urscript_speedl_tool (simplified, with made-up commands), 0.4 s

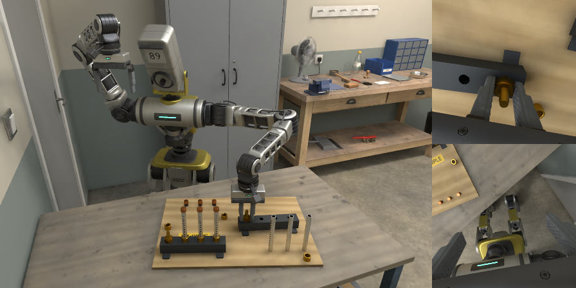R -347 297 1062, 0 100 0, -99 0 15, 110. L 102 705 881, 0 100 0, -100 0 0, 25. Base. Camera 770, 0 43 90, 100 1 0

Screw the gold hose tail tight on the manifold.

right: speedl(in_tool([0.000, 0.000, 0.000, 0.00, 0.00, 0.00]), a=5)
right: rq_move(0)
left: speedl(in_tool([0.000, 0.000, 0.000, 0.00, 0.00, 0.01]), a=5)
left: rq_move(162)
set_base([0.000, 0.000, 0.000])
